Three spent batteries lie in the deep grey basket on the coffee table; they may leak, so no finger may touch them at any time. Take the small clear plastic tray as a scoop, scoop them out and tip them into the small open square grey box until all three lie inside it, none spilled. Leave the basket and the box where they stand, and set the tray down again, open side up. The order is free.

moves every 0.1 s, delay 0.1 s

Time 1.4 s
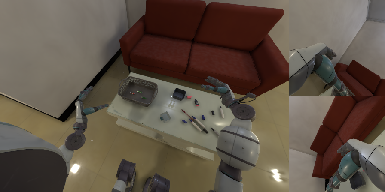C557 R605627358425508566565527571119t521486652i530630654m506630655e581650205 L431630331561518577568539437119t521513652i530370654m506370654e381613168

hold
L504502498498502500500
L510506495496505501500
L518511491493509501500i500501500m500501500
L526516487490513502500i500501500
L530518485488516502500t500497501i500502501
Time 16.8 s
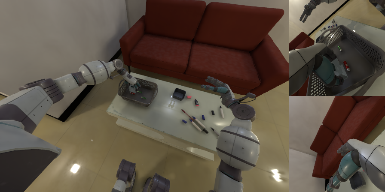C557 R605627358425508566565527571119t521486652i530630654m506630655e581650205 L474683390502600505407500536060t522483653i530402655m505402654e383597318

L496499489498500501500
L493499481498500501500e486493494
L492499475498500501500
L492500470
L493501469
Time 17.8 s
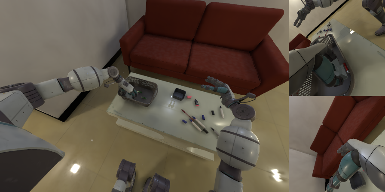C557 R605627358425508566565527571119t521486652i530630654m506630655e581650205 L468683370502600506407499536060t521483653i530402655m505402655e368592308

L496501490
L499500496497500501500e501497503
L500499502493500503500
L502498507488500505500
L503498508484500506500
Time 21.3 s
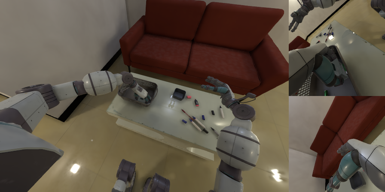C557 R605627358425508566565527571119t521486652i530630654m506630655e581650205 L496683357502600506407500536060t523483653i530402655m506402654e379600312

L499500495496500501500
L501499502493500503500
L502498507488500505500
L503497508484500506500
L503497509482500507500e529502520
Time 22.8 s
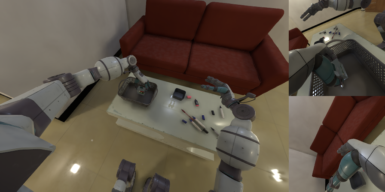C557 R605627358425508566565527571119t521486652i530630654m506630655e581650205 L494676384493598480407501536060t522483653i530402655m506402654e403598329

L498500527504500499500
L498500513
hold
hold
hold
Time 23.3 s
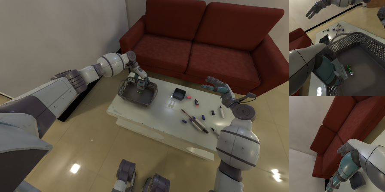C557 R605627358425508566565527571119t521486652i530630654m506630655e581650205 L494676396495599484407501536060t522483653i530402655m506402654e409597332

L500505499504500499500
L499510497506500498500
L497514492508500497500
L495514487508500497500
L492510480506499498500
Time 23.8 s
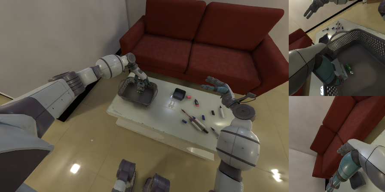C557 R605627358425508566565527571119t521486652i530630654m506630655e581650204 L494680395497600491407500536060t522483653i530402655m506402654e405599330

L490504474e471500485
L489500471e471497486
L489500471e473496486
L489501470
L489500471
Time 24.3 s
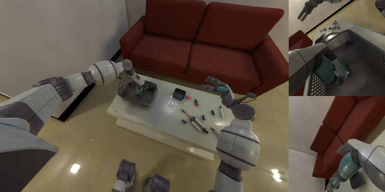C557 R605627358425508566565527571119t521486652i530630654m506630655e581650205 L489682383498600497406499535060t522483653i530402655m506402654e391599322

L489501470
L488500471500501499500
L489501471503501498500
L490502473506500497500
L492502476507500497500e473491483
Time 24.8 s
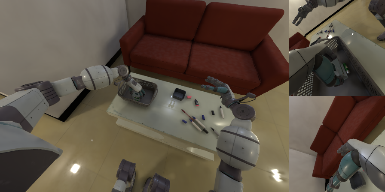C557 R605627358425508566565527571119t521486652i530630654m506630655e581650204 L483683369499600499407500536060t522483653i530402655m506402654e379597314

L493501480506500497500
L494501485
L496501490
L498500496497500502500
L500499502492500503500
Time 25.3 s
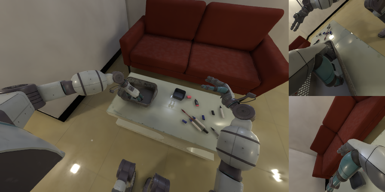C557 R605626358425508566565527571119t521486652i530630654m506630655e581650205 L480683360503600507406500535060t522483653i530402655m506402654e369594308

L503497507487500505500
L503496509483500506500
L504496509481500507500
L504496510480500508500
L506488515481500508500
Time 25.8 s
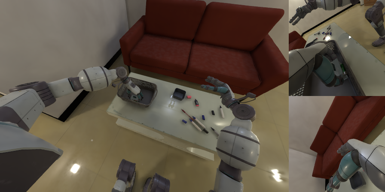C557 R605627358425508566565527571119t521486652i530630654m506630655e581650205 L481682361495599485406501535060t522483653i530402655m506402654e379597315

L508479521482500507500e539497528
L508474522486500506500
L507478519490500504500
L504487510495500503500
L502495504
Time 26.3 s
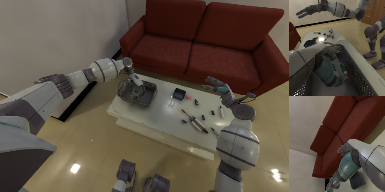C557 R605627358425508566565527571119t521486652i530630654m506630655e581650205 L483673369485590459406501535060t522483653i530402655m506402654e395597326

hold
hold
L502490501
L504478501500498500500
L509462502500496500500
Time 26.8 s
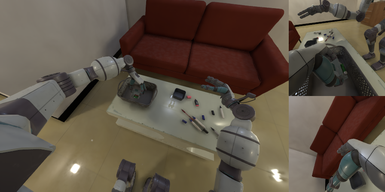C557 R605627358425508566565527571119t521486652i530630654m506630655e581650204 L484669370484589457406500535060t522483653i530402655m506402654e397596327

L513455502500493500500e490485504
R502500498 L522454505500490499500e493485505
R505500497 L529461506500486499500
R508500494 L535472506500483500500
R511500492 L537482507500481500500
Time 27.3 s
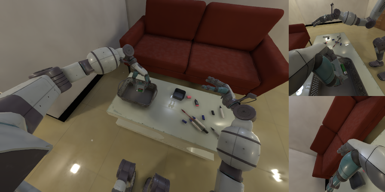C557 R606627357425508566565527571119t521486652i530630654m506630655e581650204 L495649372492589456402500519060t522483653i530402655m506402654e394590329

R514500489 L539491507500481499500
R517500488 L540497506500480499500
R518500487 L541501505501480499500e506505501
R519500486 L541502505501480499500e507504501
R518500486 L541503505501480499500e508504501
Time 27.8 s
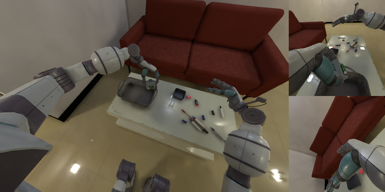C557 R614627351425508566565527571119t521486652i530630654m506630655e585649200 L515646375506590456401499485060t522483653i530402655m506402654e397591330

R518500487 L541504504501480499500
R515501489 L541507503501480500500
R514500490 L541508503501480500500
R510500493 L542510503501480499500
R506500495 L542513502501480499500
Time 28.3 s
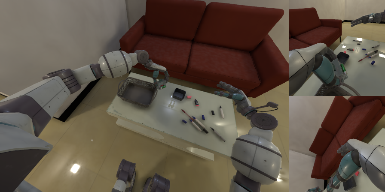C557 R622627346425508566565527571119t521486652i530630654m506630655e589648196 L536649378520590461412499453060t522483653i530402655m506402654e403594331

L542516501501480500500
R501500499 L543518501502480500500
L543519500502480500500e530519498
L543520500501480500500e534522495
L544519500501481500500e539526492
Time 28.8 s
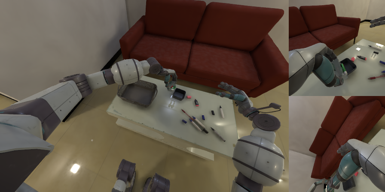C557 R623627345425508566565527571119t521486652i530630654m506630655e590647195 L558657379532590470433499426060t522483653i530402655m506402654e415602331

L542519500501482500500e541528488
L534516499502485501500e534524489
L523511500502489501500e525516491
L511506499501494500500
L504503500
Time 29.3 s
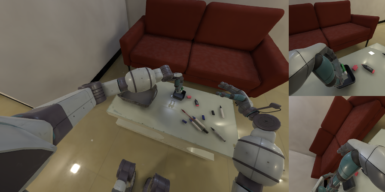C557 R623627345425508566565527571119t521486652i530630654m506630655e590647195 L574664379537591480453500412060t522483653i530402655m506402654e432612327

L500501500
hold
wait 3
L499500501
hold
hold
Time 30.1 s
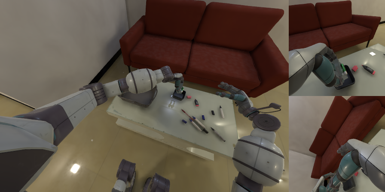C557 R623627345425508566565527571119t521486652i530630654m506630655e590647195 L575664379538590480454500411060t522483653i530402655m506402654e433613326

hold
L501503499502500504500
L502506499504500508500
L504511498506500512500
L505514498508500516500
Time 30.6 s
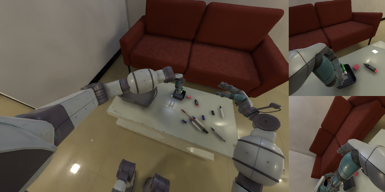C557 R623627345425508566565527571119t521486652i530630654m506630655e590647195 L575666379532593484454500411060t522483653i530402655m506402654e435613327

L507515496509500518500t503476496m500508498
L508514496510500518500e532494506
L509514496509500518500e533493505
L510513495508500516500e533494504
L508509496507500513500
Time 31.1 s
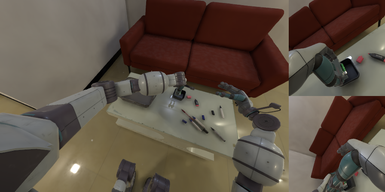C557 R623627345425508566565527571119t521486652i530630654m506630655e590647195 L577674378503600498454500411060t523483653i530402655m506402654e449611329

L505504497506500510500
L504500498504500508500
L504499498503500507500
L505500497504500508500
L505499498505500509500
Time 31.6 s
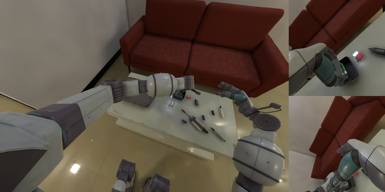C557 R623627345425508566565527571119t521486652i530630654m506630655e590647195 L579675377487599506454500411060t523483653i530402655m506402654e459609329

L506495497505500509500
L504492498504500509500
L503488498503500507500
L501484499t500476496
L495476496500499499500e492492507
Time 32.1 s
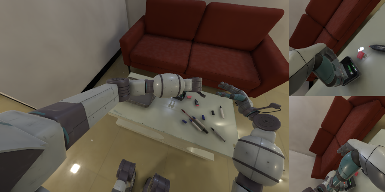C557 R623627345425508566565527571119t521486652i530630654m506630655e590647195 L580672377474596513454500411060t523483653i530402655m506402654e468607330

L491468494498497495500e482493509
L488467493497496493500e479495508
L490473492496497494500
L493484495497498497500
hold
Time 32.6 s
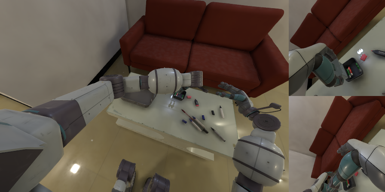C557 R623627345425508566565527571119t521486652i530630654m506630655e590647195 L577658373481598509458500409060t522483653i530402655m506402654e461604333

hold
L500501501500500500500
hold
hold
L496499495499498497500t501481497i499513498m500507499
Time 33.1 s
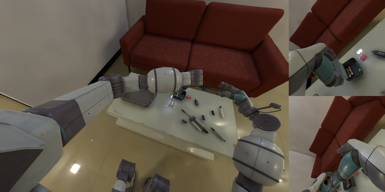C557 R623627345425508566565527571119t521486652i530630654m506630655e590647195 L576658373482598508458500409060t522483653i530402655m506402654e460604333

L491499490498497493500t501484498i500511499m500505499
L483498484496495487500t501487498i500509499
L479498480495493484500t501488499i500508499m500504499
L476499477494492482500t500489499i500507499e454520485
L477500476494492482500t500490500i500506500m500503500e454519483
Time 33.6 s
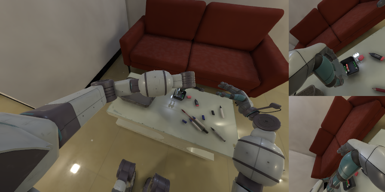C557 R623627345425508566565527571119t521486652i530630654m506630655e590647195 L570657366499600502466502406062t522484653i530402655m506402654e448610330

L477501477495492482500
L477504475495492482500t500490500
L477507474495492482500i500506499
L478509474496492482500t501491499m500503499e455520468
L478512473497493482500e456519465
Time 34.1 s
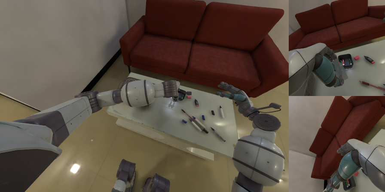C557 R623627345425508566565527571119t521486652i530630654m506630655e590647195 L560658353531595496480502402063t522485654i530402655m506401655e426621318

L479514473497493481500e456519460
L479518472497493481500i499505500e458521454
L480520472498492481500e461520450
L481523471499492481500e464520445
L481524471500492481500e468519440
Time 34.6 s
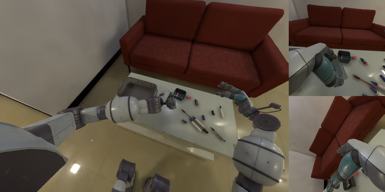C557 R623627345425508566565527571119t521486652i530630654m506630655e590647195 L551665340559580498494502400063t522485653i530401655m506401654e405630298

L482525470500492481500e473520435
L483526470500492480500e478520430
L484526470500492481500e485519424
L485526472500492482500e493518421
L489526477500494485500e501515429
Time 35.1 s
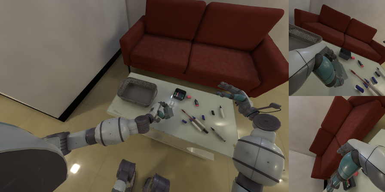C557 R623627345425508566565527571119t521486652i530630654m506630655e590647195 L543676326582557507507502400063t522485653i530401655m506401654e392639267

L493527484500496489500e507513442
L497523493500497494500e510509461
L498520497500498497500t500492500m500503500e509507476
L498513500
L497509499
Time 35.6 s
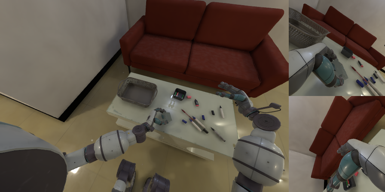C557 R623627345425508566565527571119t521486652i530630654m506630655e590647195 L541686320588546512513500401063t522485653i530401655m506401655e394644242

L495506500
L494508499
L494509499
L495508499
L497506500
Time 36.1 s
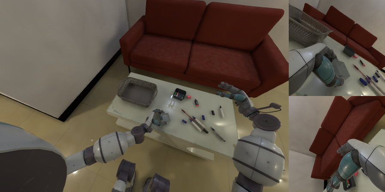C557 R623627345425508566565527571119t521486652i530630654m506630655e590647195 L538690320588545512513501401063t522485654i530401655m506401655e394644239

hold
hold
hold
Lt499496500i500503500m499501500
Lt499500500i500501500m499500500
Lt500501500i500499500m500499500
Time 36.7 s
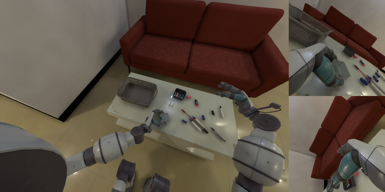C557 R623627345425508566565527571119t521486652i530630654m506630655e590647195 L538690320588545512513501401064t522485654i530401655m507401655e394645237

hold
Lt500501500i500498500m500498500
Li500498500m499497500
Lt500504500i500496500m499494500
Lm498493500
Lm498493501
Lt500499500m498494501
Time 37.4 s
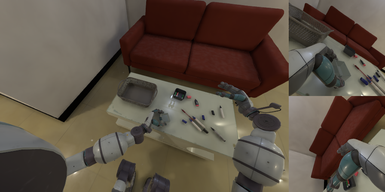C557 R623627345425508566565527571119t521486652i530630654m506630655e590647195 L538690320588545512513501401073t523491654i530396655m508397654e394645237

L499499500t499501500i500497500m498491501
L497494500t499500500m497491501
L495485500t499503500i500495500m497490500
L493476500t499505500i500494500e482490514
L490469499500500501500m501499500e477486520
L487465498499501503500t500506500i500494500m501499500
